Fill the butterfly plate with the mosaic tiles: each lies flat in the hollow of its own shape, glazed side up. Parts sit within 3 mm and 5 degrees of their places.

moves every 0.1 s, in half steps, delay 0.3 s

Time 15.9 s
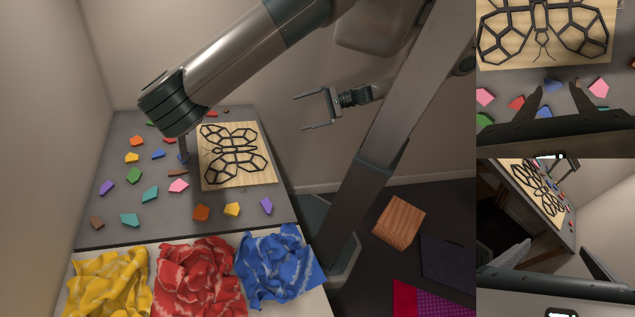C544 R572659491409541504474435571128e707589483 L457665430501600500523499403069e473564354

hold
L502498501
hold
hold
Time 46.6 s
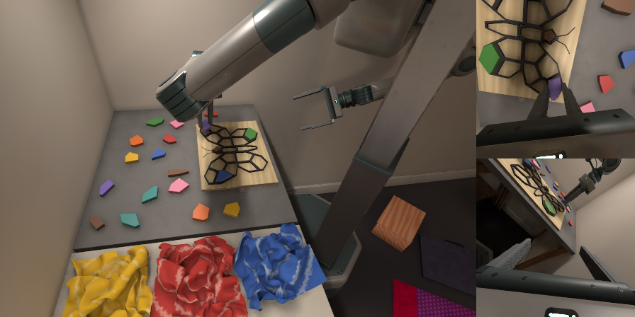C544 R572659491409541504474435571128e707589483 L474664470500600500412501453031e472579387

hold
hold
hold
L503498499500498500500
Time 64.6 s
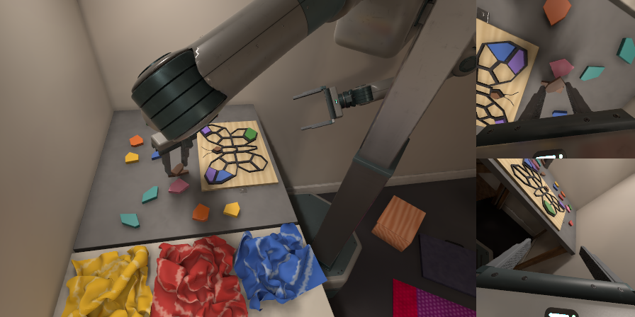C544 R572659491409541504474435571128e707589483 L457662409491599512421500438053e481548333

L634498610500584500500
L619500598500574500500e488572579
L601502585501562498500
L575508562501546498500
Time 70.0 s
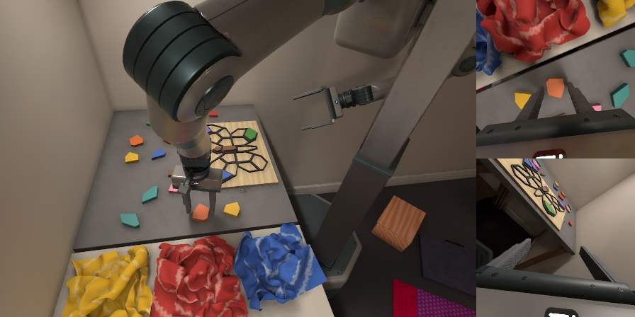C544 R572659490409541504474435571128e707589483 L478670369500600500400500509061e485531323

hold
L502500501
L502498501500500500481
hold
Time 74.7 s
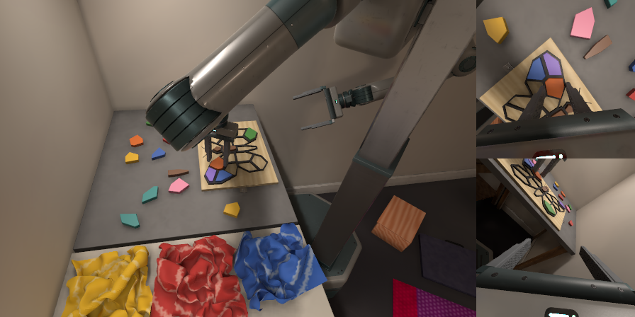C544 R572659491409541504474435571128e707589483 L489666422500600500406500534053e479564345

L485496636500472500500e483564613
L484496639500472500500
L485496637500470500500
L485496637500470500500
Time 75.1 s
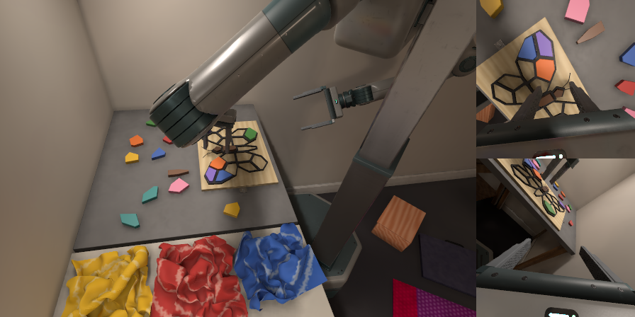C544 R572659491409541504474435571128e707589483 L487664437500600500403500523072e477570355

L485498637500470500500
L485498637500470500500
L487498638499470502500
L485496637501470503500
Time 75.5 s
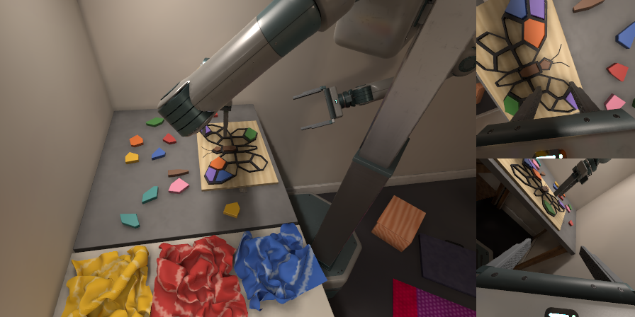C544 R572659491409541504474435571128e707589483 L484663459501600500400501506072e475579374

L485496637501470503500
L486502627502472501500
L488512613502476501500
L490522588502482501500
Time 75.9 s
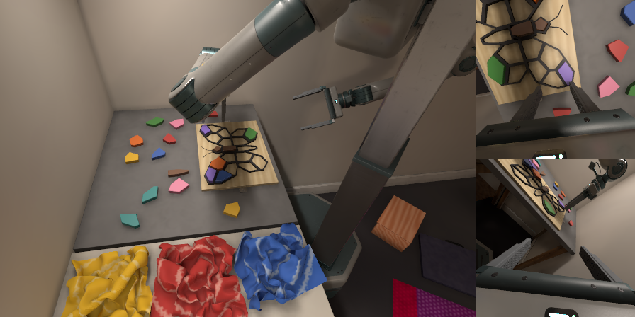C544 R572659491409541504474435571128e707589483 L481664482501600500401501490072e476586395

L494526562501488503500
L497524535499492502500
L498516516
L500508506
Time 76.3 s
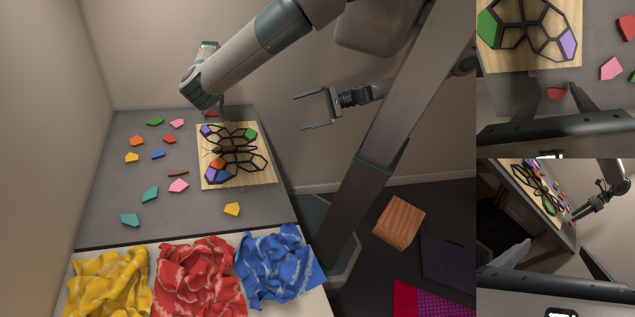C544 R572659491409541504474435571128e707589483 L479666499501600500403501477072e479589414

hold
L502500501502500501500
hold
hold
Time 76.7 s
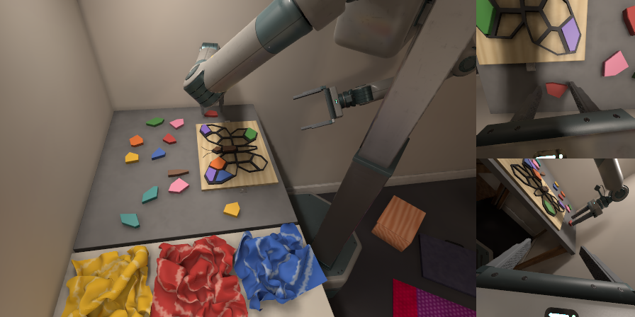C544 R572659491409541504474435571128e707589483 L479669503500600499403500474072e481590419

L501498498
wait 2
L501498496
L500498496
hold
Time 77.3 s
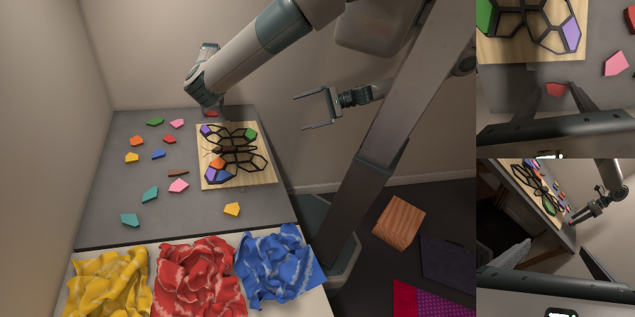C544 R572659491409541504474435571128e707589483 L479669503500600500403500474072e481590419

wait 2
L497500497
L493502497500498500500
L493512497
L496520499
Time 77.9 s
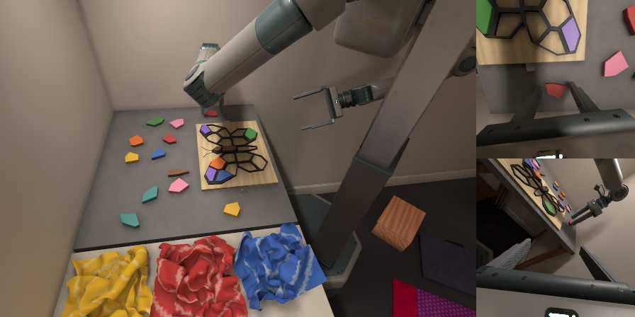C544 R572659491409541504474435571128e707589483 L479669503500600500403500474072e481590419

L500522500
L503516499
L500508500
hold
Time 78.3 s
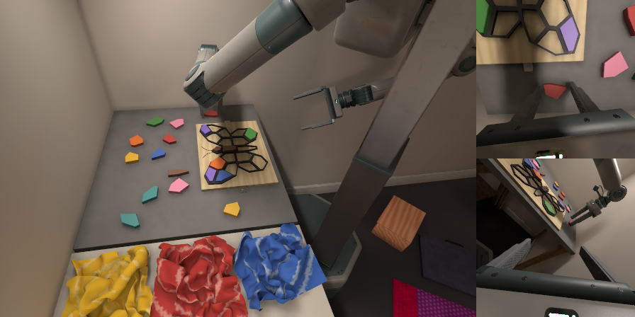C544 R572659491409541504474435571128e707589483 L477671502500600500404500473072e482590419

hold
L501498498500500500481
hold
hold
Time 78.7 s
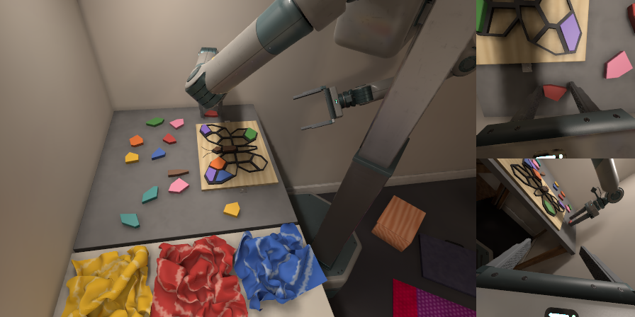C544 R572659491409541504474435571128e707589483 L477673503500600500404500473072e482591419

hold
hold
L503498499500500500493
hold
L503498499500500500504
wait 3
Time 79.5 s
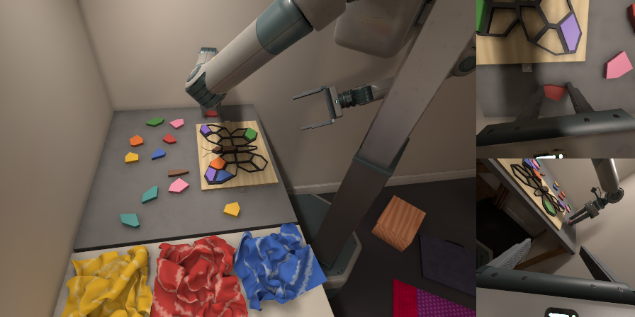C544 R572659491409541504474435571128e707589483 L478673502500600500404500473059e482591419

L500498500
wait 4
L501478498
L503456493500498500500
L509438469502486501500
L519436437500470500500
L533452395500448500500e495508393
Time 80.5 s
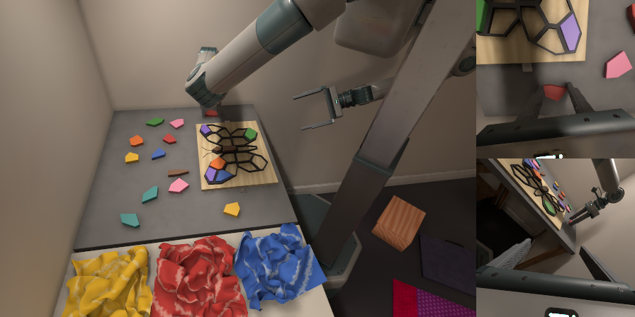C544 R572659491409541504474435571128e707589483 L477672503500600500404500473059e482591419

L543470362501432498500
L549488341499422497500
L553496332499418497500
L553498332498416499500
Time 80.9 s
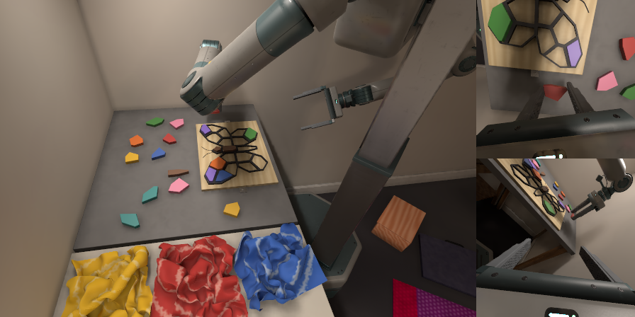C544 R572659491409541504474435571128e707589483 L481662492500600500410500456059e480590410

L553500332498416499500
L553498332498416499500
L553498332498416499500
L554498332498416499500
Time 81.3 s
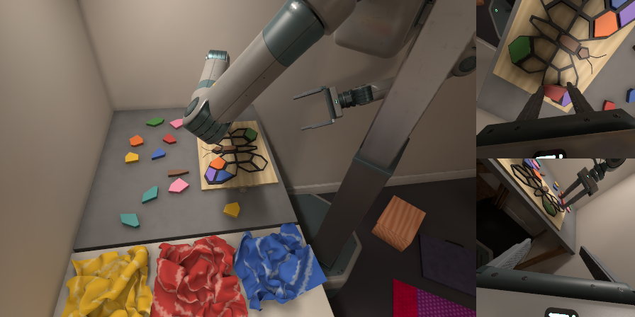C544 R572659491409541504474435571128e707589483 L489662466500600501439501421059e485593384

L554500334498416499500e560446341
L547500353500426500500
L538502375500438500500
L530510409500454500500
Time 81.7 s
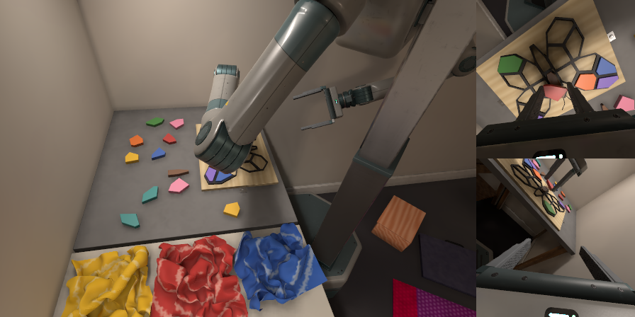C544 R572659491409541504474435571128e707589483 L497662439501600500481500402059e495591358

L521518438498468499500
L513520464497480501500
L507516481
hold
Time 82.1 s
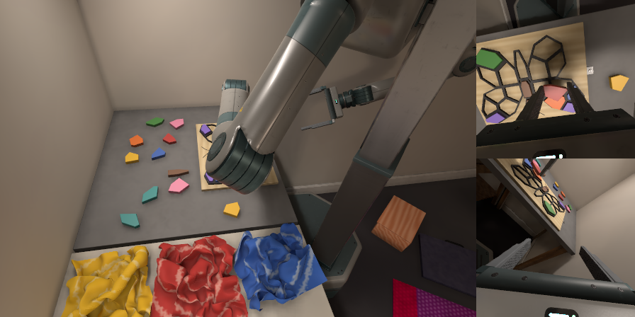C544 R573658490409541504474434571128e707589483 L503663419500600501515501401059e503581337

hold
hold
hold
hold
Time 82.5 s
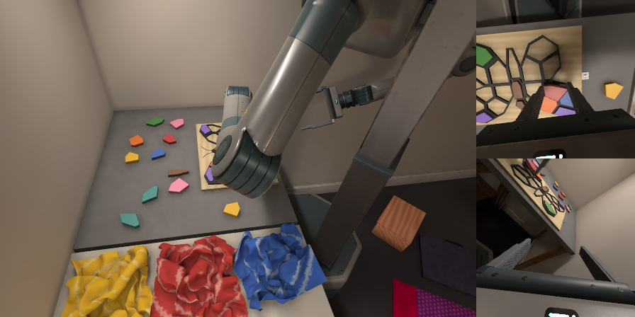C544 R572659491409541504474435571128e707589483 L504665416500600500521500402059e506580333

hold
L500500504
hold
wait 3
L502508501
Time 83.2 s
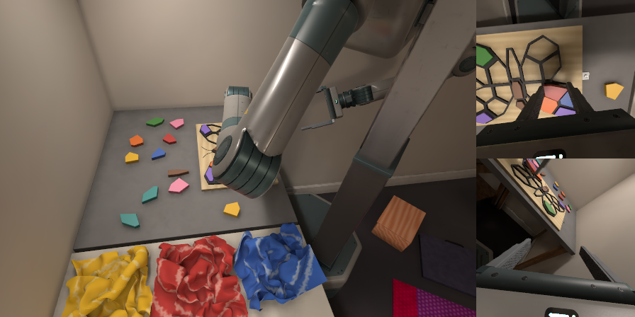C544 R572659490409541504474435571128e707589483 L504666416500600500521500402059e506580334

L504518501500498500500
L504524501
L503522503
L501514503
L502508501
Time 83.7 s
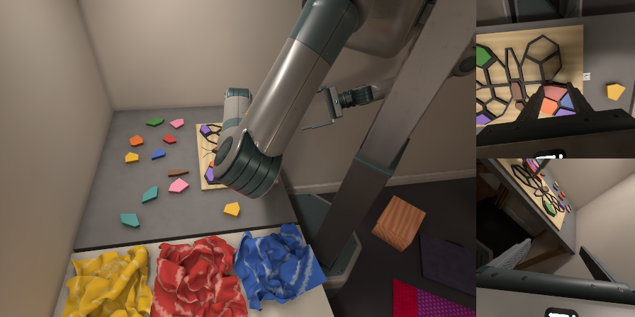C544 R572659490409541504474435571128e707589483 L504667416500600500522500402059e506581334

hold
hold
L502500501500500500510
L502500501500500500505
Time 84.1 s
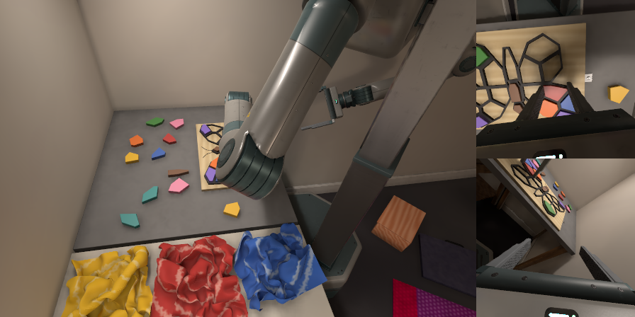C544 R572658490409541504474435571128e707589483 L504670416500600500522500402059e507582335

hold
hold
L500496500
L500480500
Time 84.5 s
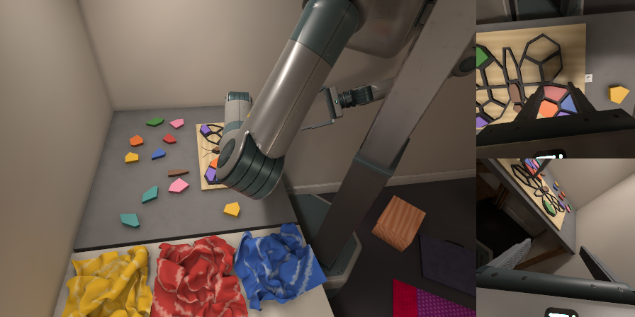C544 R572659491409541504474435571128e707589483 L504670416500600500522500403064e507582334

L497464503
L479460509500506500500
L454468519500514500500
L422480531500522500500
L395490540500530500500
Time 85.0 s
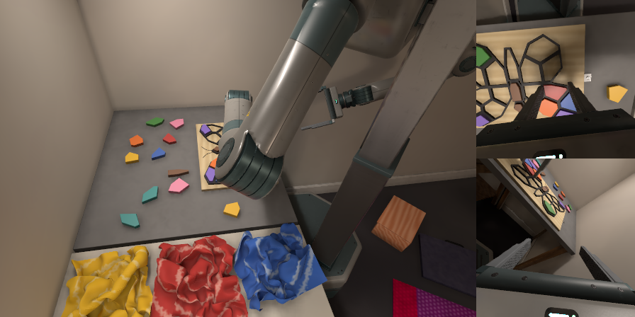C544 R572659491409541504474435571128e707589483 L504668416500600500522500402064e507581334

L381496545500534500500
L373498548500536500500
L373498548500536500500
L372496550500536500500
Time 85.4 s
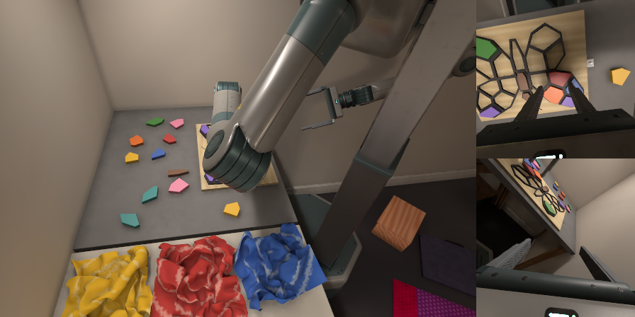C544 R573659490409541504474434571128e707589483 L494664420500600500512500401064e500580338

L373496548500536500500
L373496548500536500500
L373496548502536501500
L373496548501536503500
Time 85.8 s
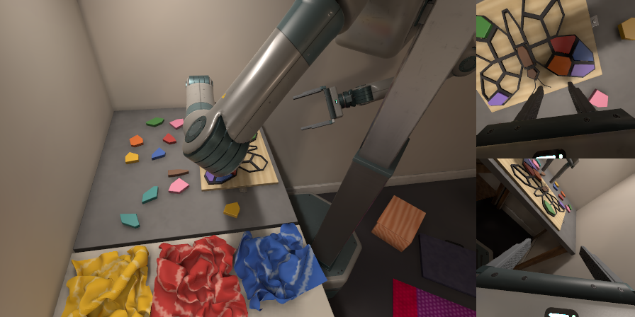C544 R572659491409541504474435571128e707589483 L473664428500600500492500400064e491580347

L373498548501536503500
L375498549499536502500
L373496548499536502500
L375496549499536502500
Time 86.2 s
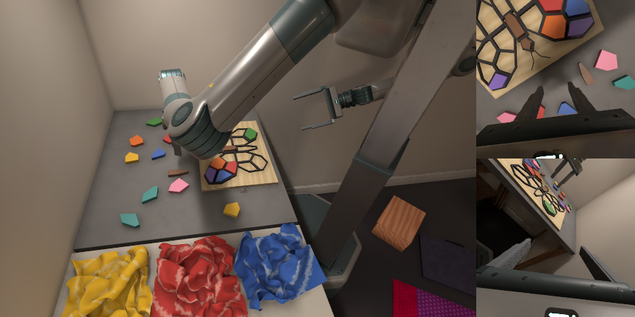C544 R572659491409541504474435571128e707589483 L453664436501600500472500404064e483580358

L373496548501536503500
L375498547501536503500
L390506542501532503500
L408516536499528502500
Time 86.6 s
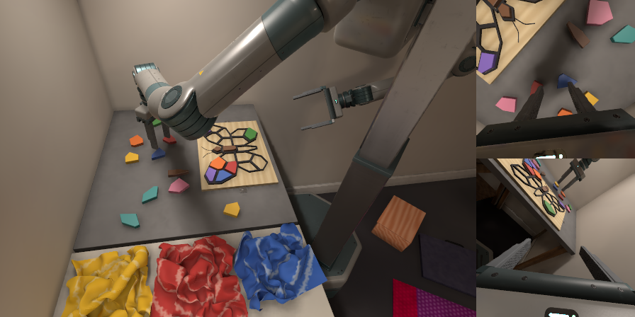C544 R572659491409541504474435571128e707589483 L432664443501600500453500412064e475579373

L433524524499520502500
L455524517499514502500
L476520508
hold
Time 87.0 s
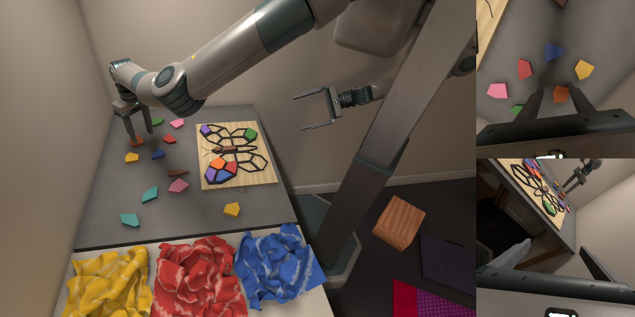C544 R572659491409541504474435571128e707589483 L413665451502600500438501422064e469577391

L498506499
hold
hold
hold
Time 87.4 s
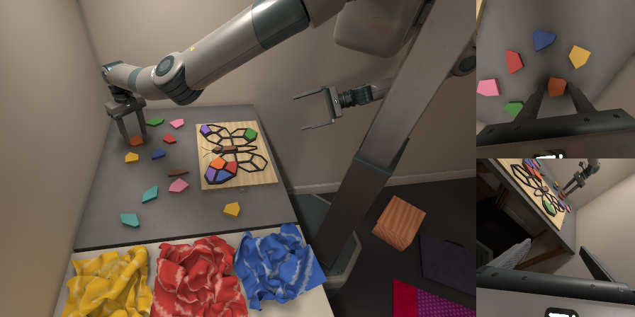C544 R572659491409541504474435571128e707589483 L407669453501600500433501426064e468576400

hold
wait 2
L503496499
hold
L504496500
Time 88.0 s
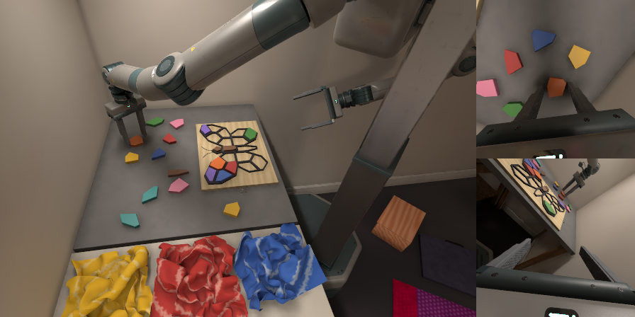C544 R572659491409541504474435571128e707589483 L407669453501600500433500426064e468576400

hold
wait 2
L500508496
L498516495
L498520495
